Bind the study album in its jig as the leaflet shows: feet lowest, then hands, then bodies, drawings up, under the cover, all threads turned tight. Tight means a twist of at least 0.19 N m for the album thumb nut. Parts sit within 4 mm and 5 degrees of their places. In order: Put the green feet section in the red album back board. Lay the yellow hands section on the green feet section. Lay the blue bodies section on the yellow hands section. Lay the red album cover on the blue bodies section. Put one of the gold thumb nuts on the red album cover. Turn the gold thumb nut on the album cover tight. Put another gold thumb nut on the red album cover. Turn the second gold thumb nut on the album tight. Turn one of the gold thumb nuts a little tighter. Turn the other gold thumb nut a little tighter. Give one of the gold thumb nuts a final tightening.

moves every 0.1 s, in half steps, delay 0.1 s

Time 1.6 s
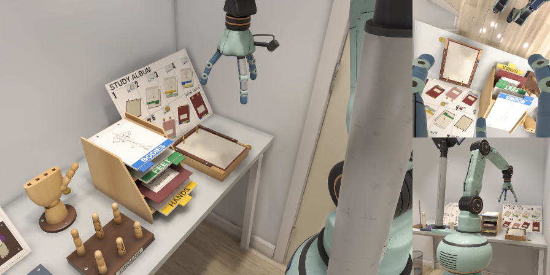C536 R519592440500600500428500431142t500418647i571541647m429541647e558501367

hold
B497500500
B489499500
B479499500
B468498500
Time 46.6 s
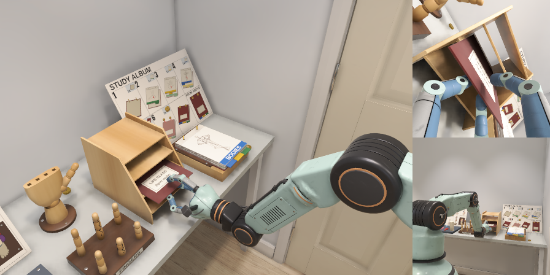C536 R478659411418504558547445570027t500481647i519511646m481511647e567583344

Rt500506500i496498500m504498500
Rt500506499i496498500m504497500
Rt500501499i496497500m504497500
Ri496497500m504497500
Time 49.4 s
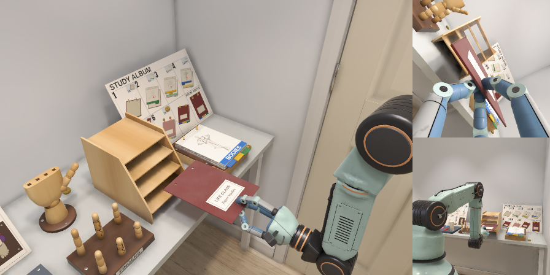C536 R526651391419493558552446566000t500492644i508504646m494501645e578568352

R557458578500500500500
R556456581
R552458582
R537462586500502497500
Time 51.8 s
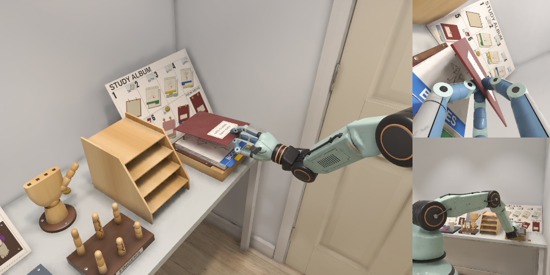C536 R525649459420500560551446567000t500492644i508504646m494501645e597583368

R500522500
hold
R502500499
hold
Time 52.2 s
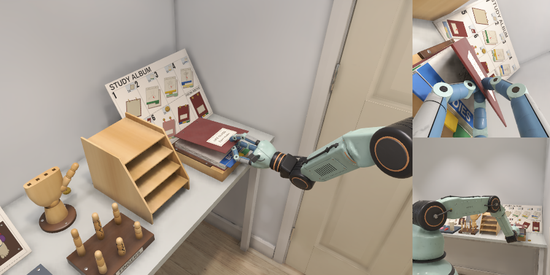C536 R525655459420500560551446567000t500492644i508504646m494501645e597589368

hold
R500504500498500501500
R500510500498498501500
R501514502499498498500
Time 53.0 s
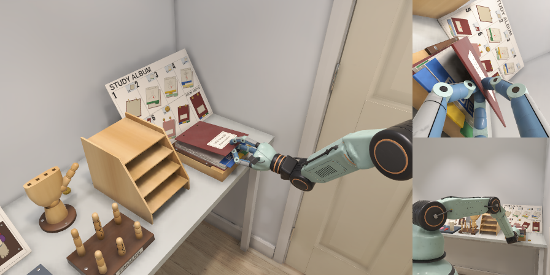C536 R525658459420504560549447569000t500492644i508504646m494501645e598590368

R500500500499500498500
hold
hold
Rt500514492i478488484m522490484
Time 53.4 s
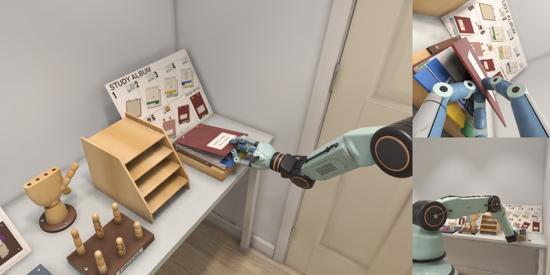C536 R525658459420507560548447570000t500492644i508504646m494501645e598588368

R500498500498500501500t500505498i492496496m508496496
Rt500499500i501500500m499500500
R500498500497500503500t500497500i503501500m497502500
R500496500t500495499i504502499m496502499
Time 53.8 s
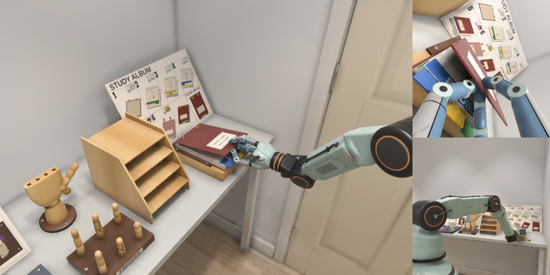C536 R525658459420507560548448571003t500490645i510505647m493501646e598588368

R502496499498500501500t500483501i515510499m484511500
R508498493t500479502i515510500m485511501
R516500488i511508501
R521502485t500494501i504503501m493506501
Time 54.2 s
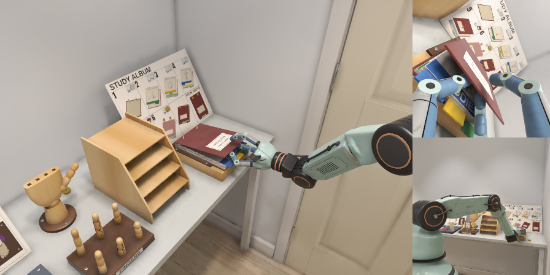C536 R526657458420507560549449571034t500473646i522512646m480510646e598587368

R521506485t500502500
R518508487m498503500
R518512487
R519510486t500501500m500501500
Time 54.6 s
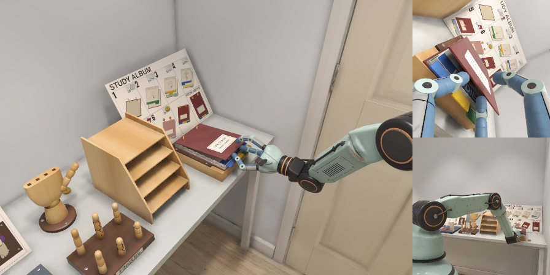C536 R531659455420507560549449571041t500472646i524514647m475514647e599584369

R524504488497502500500m501499500
R534490497493508495500m501499500
R546480508485514489500
R565478523472526482500
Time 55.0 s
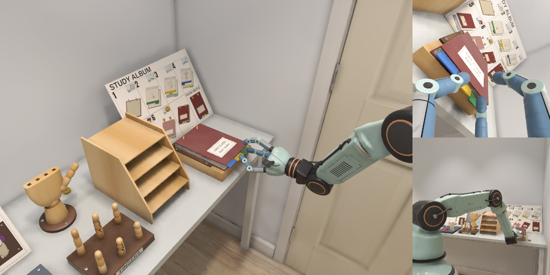C536 R537659453423511563551451571040t500472646i524514647m476514646e601580369

R581484533459538477500
R593490528454544477500
R599494517452546478500
R601492500452548481500
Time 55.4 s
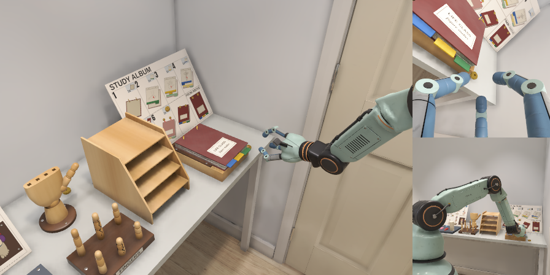C536 R556656460446542573563463568040t500472646i524514647m476514646e604561366

R600490485450546485500
R599488468450544488500
R594486459451544489500
R589484450455542491500
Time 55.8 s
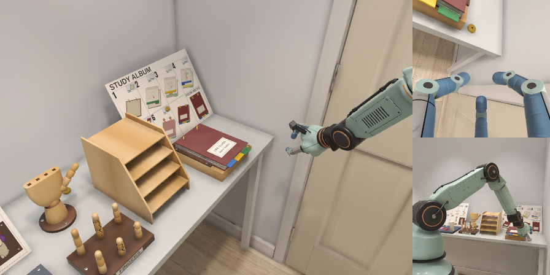C536 R579655455475571566581478554040t500472646i524514647m476514646e609545360

R584480444456540495500
R578476438456540498500
R573472435457538500500
R573468432459536498500
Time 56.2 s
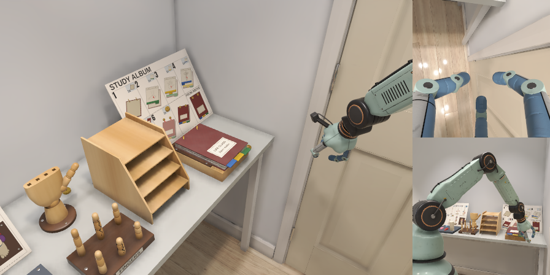C536 R597651442494589545594490533040t500472646i524514647m476514646e614534354

R569464430460536500500
R569462433463536503500
R570460434464536504500
R575460440468536506500
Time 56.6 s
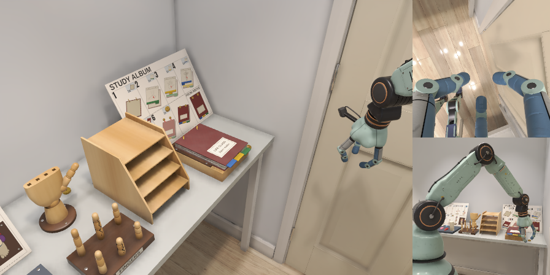C536 R613643426501598519600498509040t500472646i524514647m476514646e620526348

R582462451473534505500
R589466466480532504500
R590472478486528502500
R572484488492520499500
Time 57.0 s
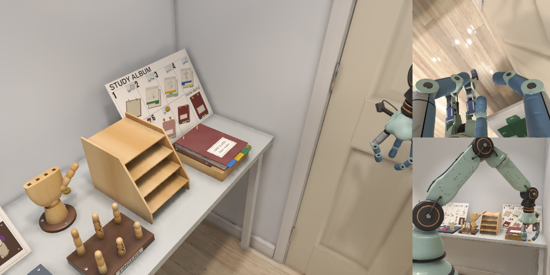C536 R631635416499600502599501484040t500472646i524514647m476514646e628520344

R551492495496514498500
R527496501499508498500
hold
hold
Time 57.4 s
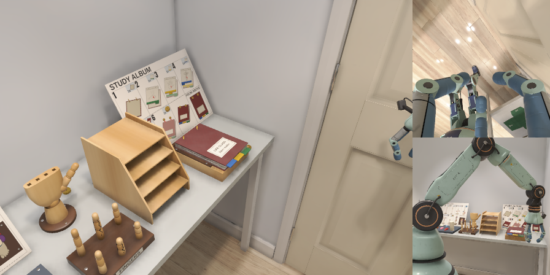C536 R641633415499600500597501475040t500472646i524514647m476514646e633519344

R500500500
B501500500
B505501500
B512502500
B520504500
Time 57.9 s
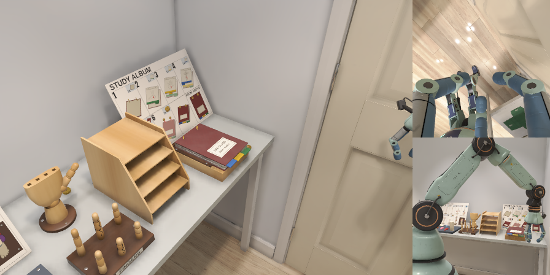C536 R640633415500600500597500475040t500472646i524514647m476514646e633519345

B529506500
B537507500
B544508500
B550509500
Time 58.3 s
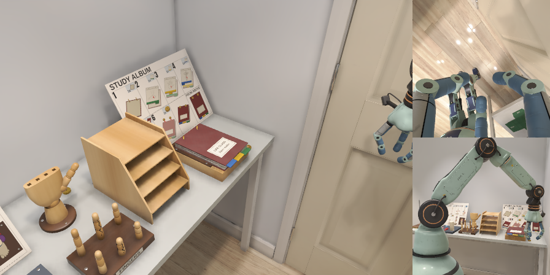C536 R630633422500600500597500475040t500472646i524514647m476514646e623519352

B557511500
B561512500
B563512500
B565512500
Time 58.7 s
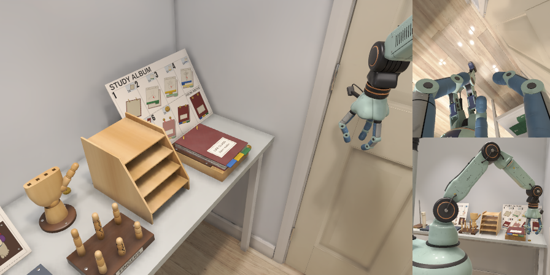C536 R610633436500600500597500475040t500472646i524514647m476514646e603519366

B567513500
B568513500
B568513500
B566512500
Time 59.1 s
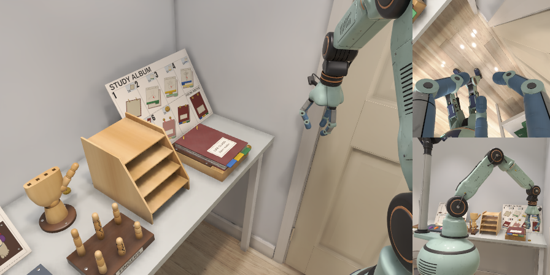C536 R586633454500600500597500475040t500472646i524514647m476514646e578519383

B563512500
B559511500
B554510500
B548509500
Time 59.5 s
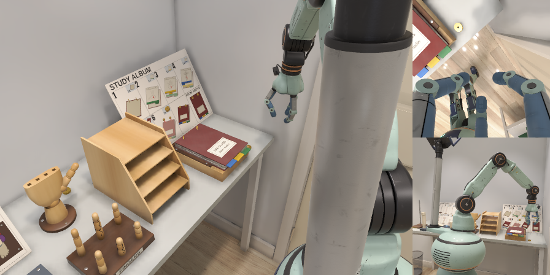C536 R562633471500600500597500475040t500472646i524514647m476514646e555519400

B541508500
B534507500
B527505500
B519504500
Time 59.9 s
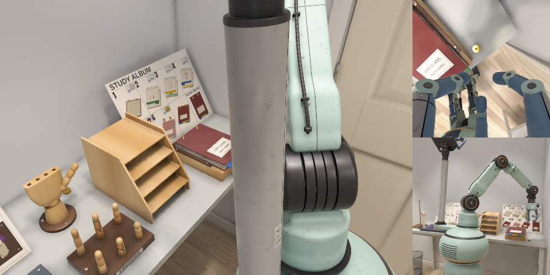C536 R547633482500600500597500475040t500472646i524514647m476514646e540519411

B511502500
hold
hold
hold
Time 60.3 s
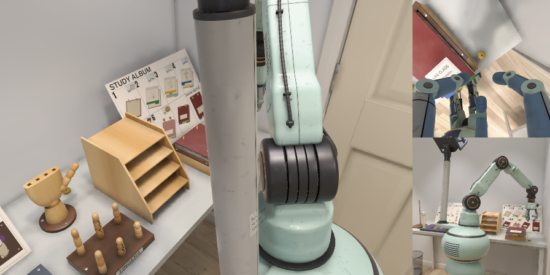C536 R542633485500600500597500475040t500472646i524514647m476514646e535519415

hold
hold
R500526500
R500556500
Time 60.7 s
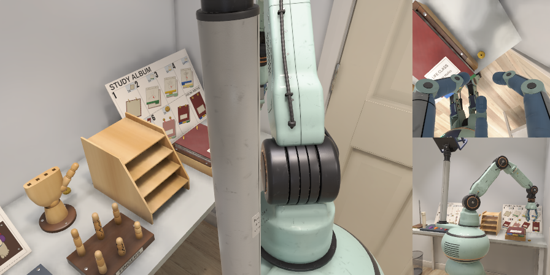C536 R543633485500600500597500475040t500472646i524514647m476514646e535519414

R500580500
R500592500
R500596500
R500588500
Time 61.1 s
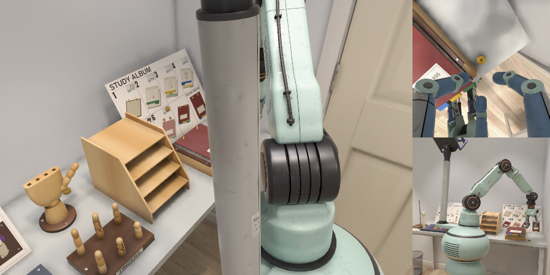C536 R543649485500600499597500475040t500472646i524514647m476514646e535527422

R500572500502498499500
R500552500
R500528500
hold
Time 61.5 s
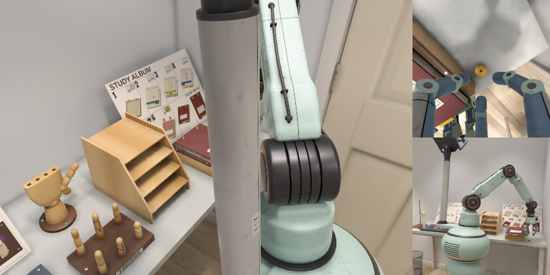C536 R543666485500600499597500476040t500472646i524514647m476514646e535535430

hold
hold
R503520500
R503538500501502502500
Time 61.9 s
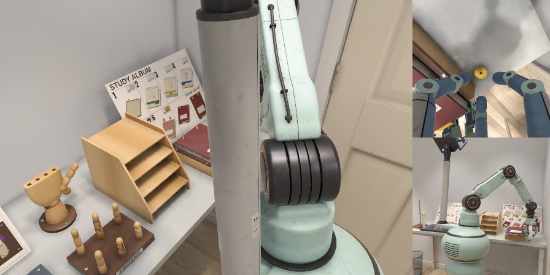C536 R543667485500600500597500476040t500472646i524514647m476514646e535536430

R501542502
R501536502
R500532500
R500524500
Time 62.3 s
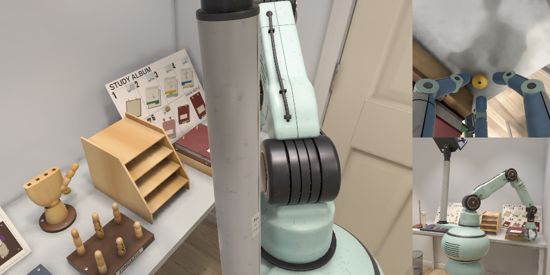C536 R543676485500600500597500475040t500472646i524514647m476514646e536542434

R500514500
hold
hold
Rt500505500i496497500m504498500
hold
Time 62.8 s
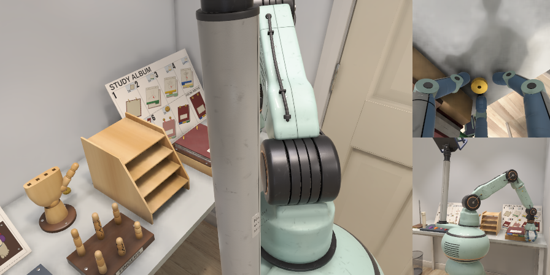C536 R543678485500600500597500475040t500472646i524514647m476514646e536544435

hold
Rt500505500i496498500m504498500
Ri496498500m504498500
Rt500505500i496498500m504498500
